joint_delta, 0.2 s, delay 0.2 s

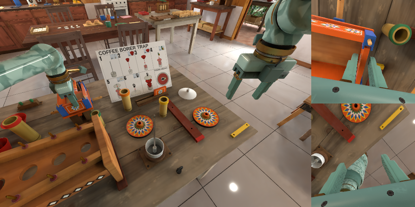R joints 135 53 -115 109 145 -107 86, 459 -268 294, 0 -1 -100, -1 -100 1, 72. L joints 92 50 -84 76 120 -109 0, 573 364 149, 0 1 -100, -87 -49 0, 22. Torso joints 290. Base. Head 0 45. Camera 168 0 547, 71 0 -71, 0 -100 0

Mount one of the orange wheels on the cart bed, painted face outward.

R368451510397382592437500 L580530487584592411602500 B500500500
